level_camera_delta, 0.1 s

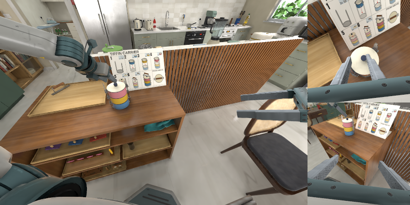R 326 264 263, -69 54 48, 64 16 75, 128. L -248 311 506, 7 78 63, 99 3 -14, 46. Base. Camera 517, 0 69 72, 100 0 0

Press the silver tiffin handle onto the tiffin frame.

R500500500500500500500 L439481506498502508500 B500500500
